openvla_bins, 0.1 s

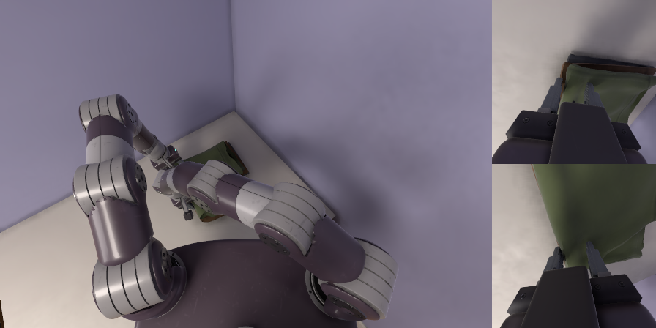R -182 141 880, 22 39 89, 81 -58 6, 46. L -277 19 958, 22 39 89, 82 -57 5, 45. Base. Head 0 58. Camera 1664, 0 -53 -85

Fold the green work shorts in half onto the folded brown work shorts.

126 128 127 128 128 128 147 127 128 127 128 127 129 145 128 128 128 128 128
